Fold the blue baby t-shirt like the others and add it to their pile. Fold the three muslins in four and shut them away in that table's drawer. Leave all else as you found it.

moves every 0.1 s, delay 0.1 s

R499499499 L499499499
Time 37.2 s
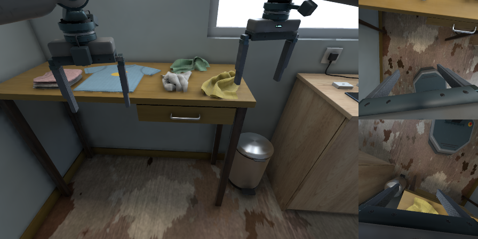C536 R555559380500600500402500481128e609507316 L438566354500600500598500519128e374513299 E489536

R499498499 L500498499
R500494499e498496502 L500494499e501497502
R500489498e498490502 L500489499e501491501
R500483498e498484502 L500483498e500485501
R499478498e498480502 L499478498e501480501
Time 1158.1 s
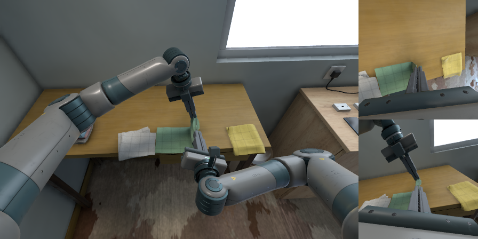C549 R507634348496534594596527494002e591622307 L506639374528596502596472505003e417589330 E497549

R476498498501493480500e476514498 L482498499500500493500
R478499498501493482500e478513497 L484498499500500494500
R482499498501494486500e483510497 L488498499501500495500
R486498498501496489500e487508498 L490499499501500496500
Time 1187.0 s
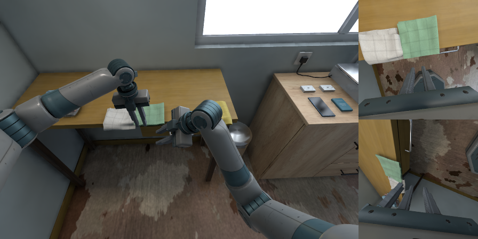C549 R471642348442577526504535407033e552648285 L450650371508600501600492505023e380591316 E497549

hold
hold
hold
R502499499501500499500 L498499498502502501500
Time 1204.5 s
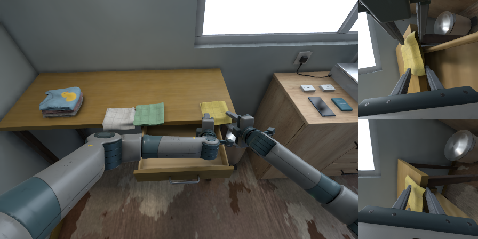C549 R551662392479546586502589453048e618630267 L525664391512546588501588453048e435615317 E497549

R499491497 L499488496
R499493496500500500490 L499489497500500500490
R499495496 L500492497
R499497496500500500490 L499494497501500500490
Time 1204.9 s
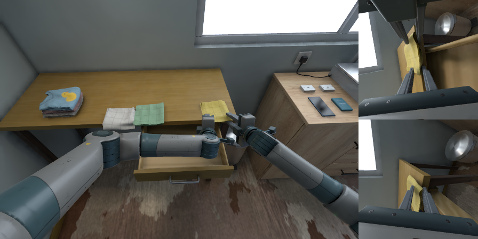C549 R551660391479545587502589454028e619629267 L525661390513547588502588453028e434614318 E497549

R499500496 L499499496
R499503496500500499491 L499502496500500500494
R499504496500500499491 L499504496
R499504496500500500495 L500504497500500500488
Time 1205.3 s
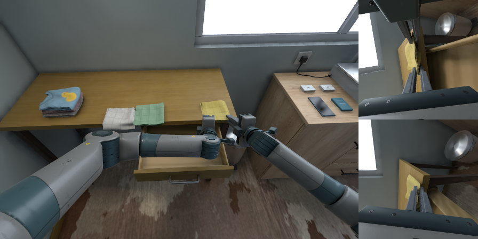C549 R551660390479546587502589454009e619629266 L525660389513546588502588453012e434614318 E497549

R500504496 L500504496
R500506496 L500505495
R500505497 L499505496
hold
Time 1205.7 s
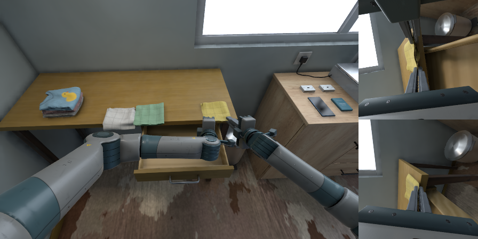C549 R551661389479545587502589454005e619630265 L526661388513546588502589454004e434615318 E497549

hold
hold
R500499499498500500500 L499500499497500500500
R499495499497500500500 L499495500496500500500
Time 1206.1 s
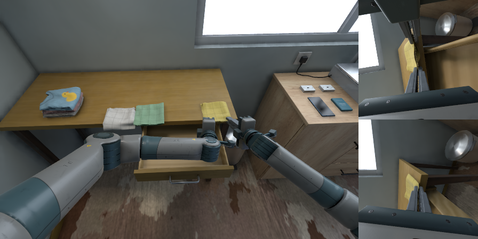C549 R551661389479544587502589455005e619630265 L526661388513545589502589455004e434615317 E497549

R499490501495500499500 L499490501495500500500
R499485503495500499500 L499485502495500500500
R499481504494500500500 L499480504494500499500
R499477505493500500500 L499478505493500499500e498481512
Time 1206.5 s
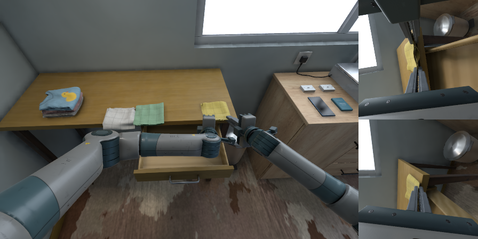C549 R551659390479548585503587451005e620627267 L526659388513549586502587450004e434613318 E497549

R499477507491500500500 L498477507492500499500
R498477508490500499500 L498476509490500500500
R499477509489500499500 L498477509489500500500
R498477509488500499500 L499477509489500500500
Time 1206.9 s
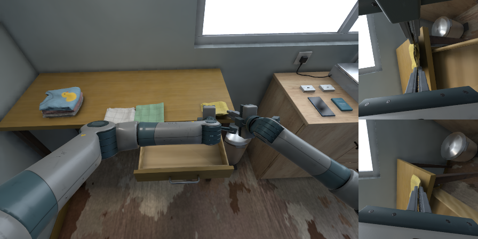C549 R551652392479556580503582443005e622621276 L525652391513557581502582443004e433607323 E497549

R499477508488500499500 L499477507489500499500
R499476506488500500500 L499477506489500499500
R498476503489500500500 L499476503488500499500
R497475500489500500500 L499475501488500499500
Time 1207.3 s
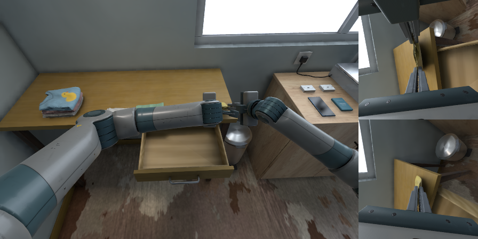C549 R551644395480566572503574433005e622614286 L525644394513567573503574432004e433600326 E497549

R496473499489500499500 L497473499489500499500
R495472498488500499500 L495472498489500499500
R493473497488500499500 L493473497489500500500
R491476497488500499500 L492475497489500500500
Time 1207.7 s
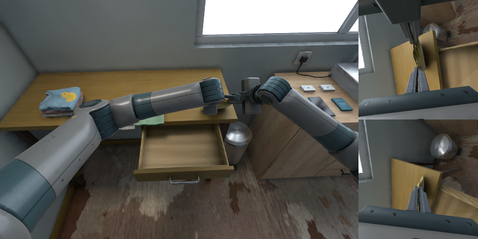C549 R550636395480575563503564424005e621607295 L525636394514576564503564423004e433593329 E497549

R490482497490500499500 L491482497490500500500
R488488495491500500500 L489488496491500499500
R484494491494500500500 L483494492494500499500e487494502
R478496486 L478497487496500500500
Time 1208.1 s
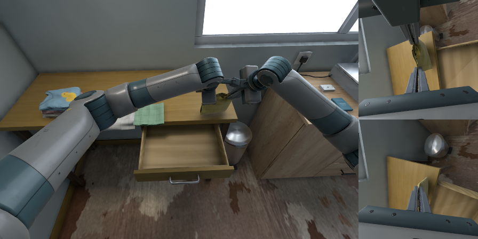C549 R547630395481583553504554416005e617602303 L522629394514583554503554416004e432587331 E497549

R472499481 L472498481
R469500478499500500500 L469500478
R468501478 L468500477499500500500
R468501480 L469501479
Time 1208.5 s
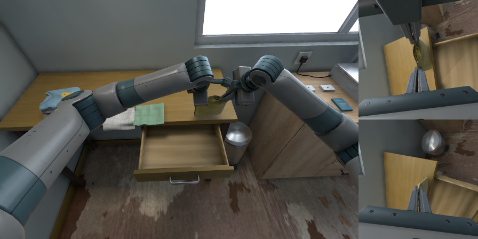C549 R539629389481584550504552415005e613603306 L514629388515585551503551414004e424588331 E497549

R471504483 L471504483
R473508486 L473508487
R476515490 L475515490499500500500
R477522492 L477522491
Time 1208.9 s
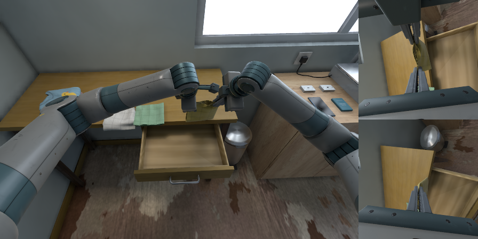C549 R529631384481585550504551414005e608607308 L504631383515585551504551414004e413590329 E497549

R480527493 L480528493
R484529495 L484530494
R489528496 L489528496
R494525498 L493526497
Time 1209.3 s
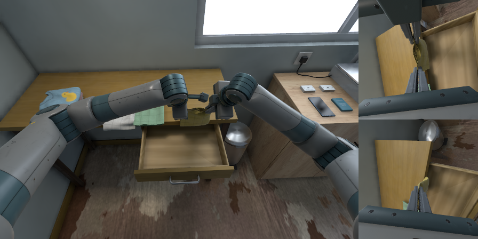C549 R522640381481585550504551414005e604612307 L497639380515585550504550414004e407596325 E497549

R497522498 L496522499
R498520498 L497520499
R498516499 L498516499
R499513499 L499513498
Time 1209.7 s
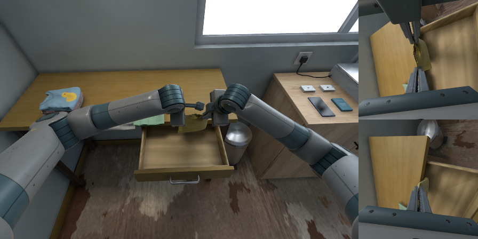C549 R521648381480585550504551414005e603616305 L495648380514585550504550414004e405600322 E497549

R499507499
R499503499 L499503499
hold
hold
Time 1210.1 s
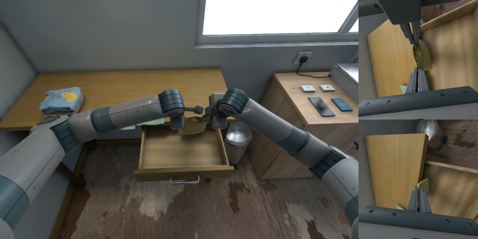C549 R520652381480585550504551414005e603617304 L495651380515585550504550414004e405602321 E497549

hold
hold
hold
hold
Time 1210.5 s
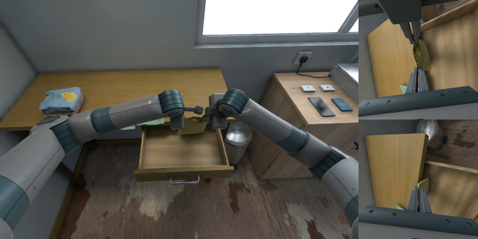C549 R520652381480585550504551414005e603617304 L495651380515585550504550414004e405602321 E497549

hold
hold
hold
hold
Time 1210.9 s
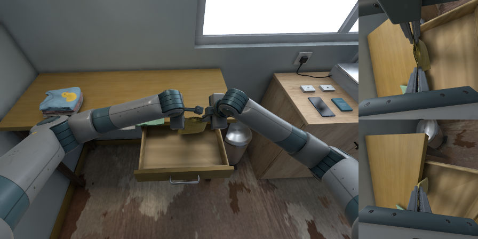C549 R520652381480585550504551414005e603617304 L495651380515585550504550414004e405602321 E497549

hold
R500502500 L500502499
R500506500 L500506500
R500510501 L500510501
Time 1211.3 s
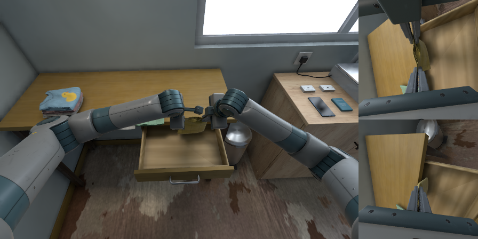C549 R520652381480585550504551414005e603617304 L495652380515585550504550414004e405602321 E497549

R499512501 L499512501
R499514500 L499514500
R499515499 L499515499
R499514497 L499515497
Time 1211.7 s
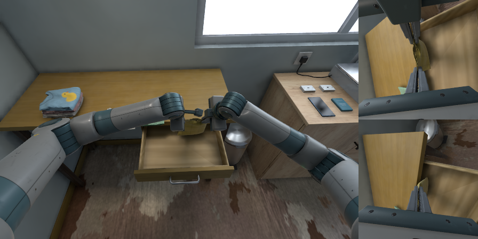C549 R520656382480585550504551414005e602619302 L495656381515585550503550414004e405604320 E497549

R500513495 L500513495
R500511489 L500511489e499505497
R501510483 L500509483
R500509480 L500509480
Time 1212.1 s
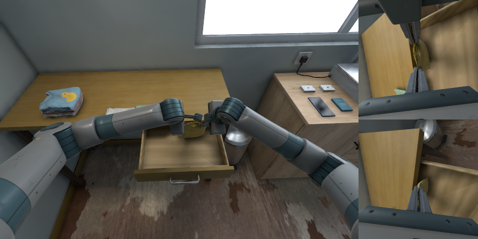C549 R521661381481585550504551414005e603621300 L495661379515585550504550414004e405607319 E497549

R501509480 L500509479
R501511481499500499500 L500511481
R500511483 L500512482
R500513484 L500513484
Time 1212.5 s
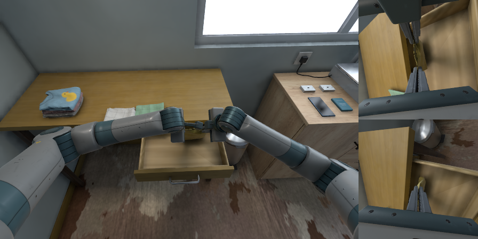C549 R521665374481585550504551414005e604623296 L495664373515585550504550414004e404609317 E497549

R500514484500500500500 L500514484
R500514484 L500513485
R500514485 L500514485
R500514486 L500514485
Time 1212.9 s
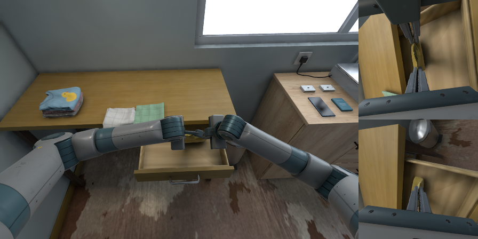C549 R521670369481585549504551414005e606625292 L496669368515585550504550414004e403613314 E497549

R500515486 L500515486
R500515486 L500516486
R500515487 L500516487
R501516487 L500515487
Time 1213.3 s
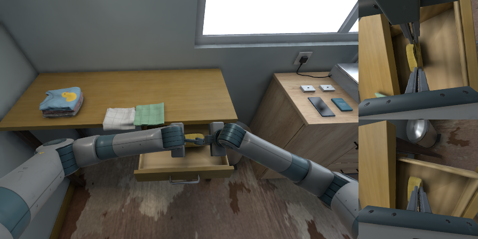C549 R521675365481585549504551414005e607628288 L496674363515585550504550414004e403617311 E497549

R501516487 L500516487
R500516487 L500515487
R500515488 L499515488
R500513490 L499513490
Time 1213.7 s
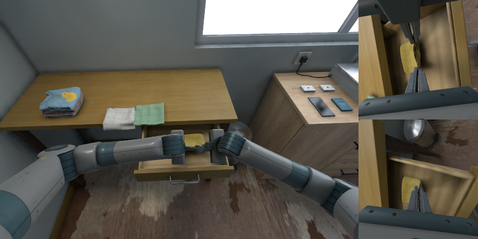C549 R521681361481585549504551414005e607630284 L496680359515585550504550414004e403620308 E497549

R500512491 L499512491
R500509493 L500509493
R500507494 L500507494
L500504496
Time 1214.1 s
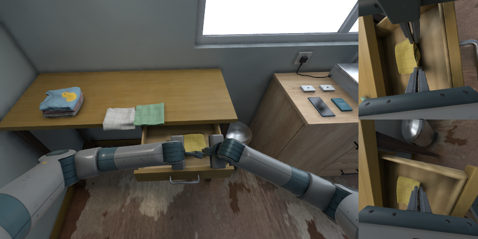C549 R521685358481585550504551414005e608631281 L496684356515585550504550414004e403623306 E497549

R500503498
hold
hold
hold
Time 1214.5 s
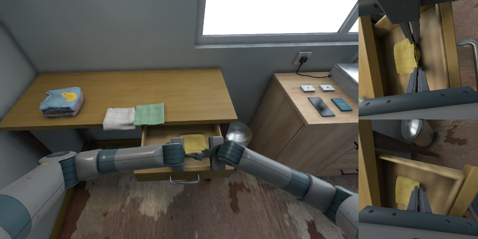C549 R522686357481585550504551414005e608632281 L496686356515585550504550414004e403623306 E497549

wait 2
L499500499
R500500499499500500510 L499500499500500500510
R500499501499500500509 L499499501
R500498503500500500511 L500498503500500500511
R499496504 L500496504
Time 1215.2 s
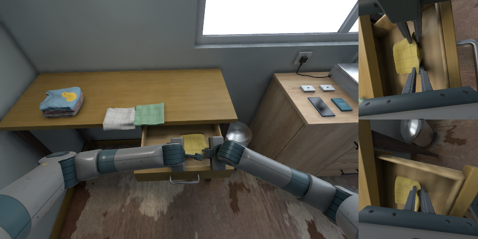C549 R522686357481585549504551414016e608632281 L496686356515585550504550414024e403624305 E497549

R499496501 L500495501
R499495497 L500495497
R500494492 L500494492
R500491487 L500491487e499498502
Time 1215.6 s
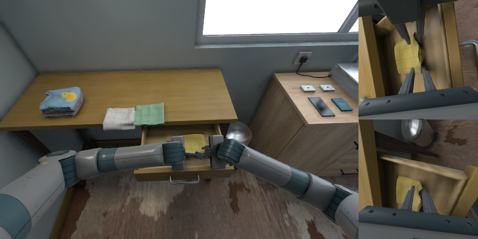C549 R522685357481585549504551414024e608631281 L496685356515585550503550414024e403623306 E497549

R500487485500500500503 L500487485500500500503
R500479485 L500480485
R500472487500500500503 L500472487500500500503
R500462493 L500462493
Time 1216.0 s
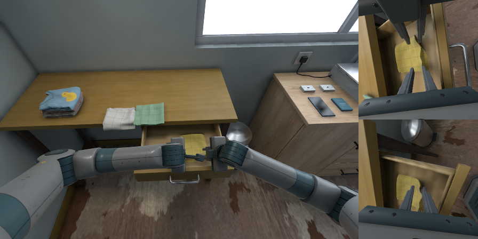C549 R522680353480585549504551414030e609631280 L496680351515585550503550414030e402622306 E497549

R499457498 L500456499
R499467500 L500466501
R499481500
hold
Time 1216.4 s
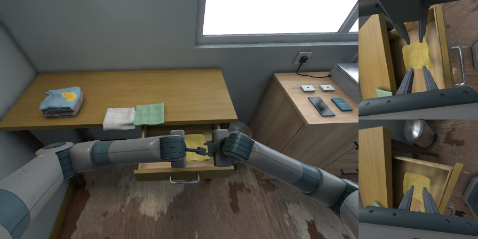C549 R522668352480585549504551414030e610628284 L497667351515585550504550414030e402618310 E497549

L499497499
hold
hold
R493494502502500499500 L492494502502499500500
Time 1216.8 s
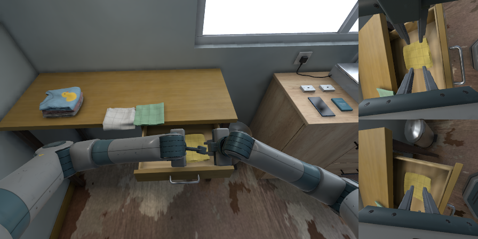C549 R522667352480585549504551414030e610627284 L496666351515585550503550414030e403617311 E497549

R487487505504500499503 L484488504504499501505
R477479508508501499500 L472480507507499501500
R469474510510501499500 L463475509510499502504
R463474512512501499500 L455474511512499502500
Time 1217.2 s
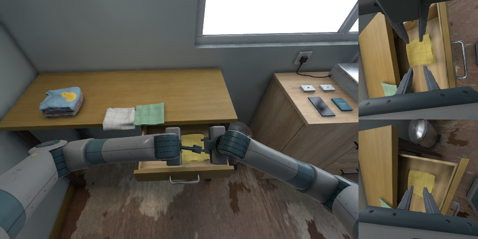C549 R517663354481582554504556417033e607628287 L490662353513583555504555416039e399616310 E497549

R458477513513501499504 L450476512513499502503e456483490
R455484513514502499500 L447484513513499502500
R452492513514502499500 L445491513513499503500
R450496512514502499500 L443496511513498502500
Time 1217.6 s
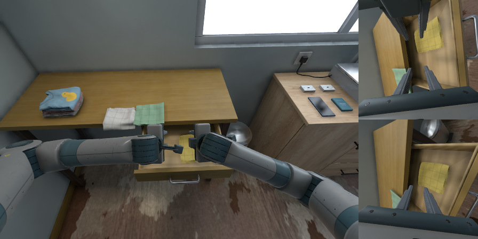C549 R503656359483573566503567426037e594633292 L474655357511574567503567426042e384611307 E497549

R448498511513501499504 L440498510513498502505
R446499510513501499500 L438499510513498502500
R445499510513501500500 L438499510513499502500e451485462
R446499511513501500500 L440499511513499502500e455484462
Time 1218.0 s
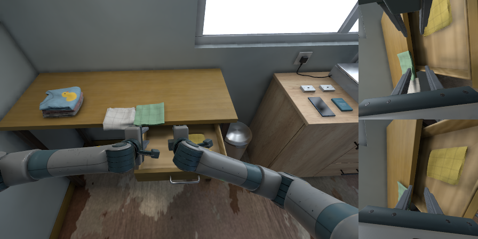C549 R485656363486562577503578437041e576638295 L454655361508563577503577436047e368608296 E497549

R448499512513501500503 L442499512513499502505e460484463
R453500514513501500500 L445500513513499502500e467487465
R457502516513501500503 L449502515512499502504
R463508519511501500500 L456509517511499502500
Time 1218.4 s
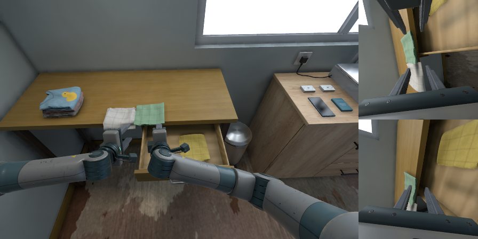C549 R468656368487550586503586450047e560641296 L434655366505551586502586449056e353603283 E497549

R469515521509500500500 L463517519509499501500
R477519520506500501500 L472522518507500501500
R484518516504499501500 L480521515505500500500
R492512510 L489514509
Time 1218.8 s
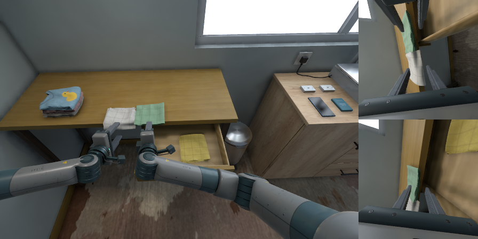C549 R457661375488541590502591459047e549641296 L422661373504542591501591458056e349602275 E497549

L495506503501500500503
L499501500
R501500499500500500500
L501499499
